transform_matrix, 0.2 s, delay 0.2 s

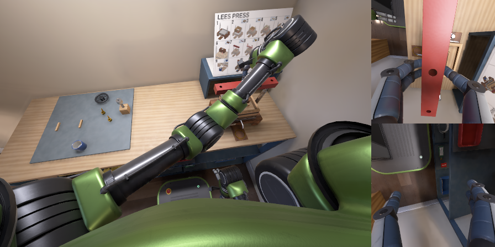R 130 -215 703, 25 1 -97, 97 0 25, 126, tips 0 -75 146, 12 74 147, -12 74 147. L 482 -343 1125, 0 0 -100, 100 1 0, 33, tips 0 25 144, 12 -25 146, -12 -25 146. Base. Head -9 60. Camera 98 -15 1526, 49 -7 -87, -15 -99 0
right matrix: -0.004 0.969 0.247 0.130 1.000 0.002 0.006 -0.215 0.005 0.247 -0.969 0.703; gripper: 0.126; thumb: 0.000 -0.075 0.146; index: 0.012 0.074 0.147; middle: -0.012 0.074 0.147
left matrix: -0.009 1.000 -0.003 0.482 1.000 0.009 0.000 -0.343 0.000 -0.003 -1.000 1.125; gripper: 0.033; thumb: 0.000 0.025 0.144; index: 0.012 -0.025 0.146; middle: -0.012 -0.025 0.146
base: 0.000 0.000 0.000
head: -0.149 1.049

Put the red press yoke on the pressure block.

right matrix: -0.003 0.969 0.247 0.129 1.000 0.003 0.004 -0.215 0.003 0.247 -0.969 0.703
left matrix: -0.009 1.000 -0.003 0.481 1.000 0.009 -0.001 -0.343 -0.001 -0.003 -1.000 1.128; gripper: 0.019; thumb: 0.000 -0.005 0.131; index: 0.012 0.001 0.136; middle: -0.012 0.001 0.136
base: 0.000 -0.051 -0.001
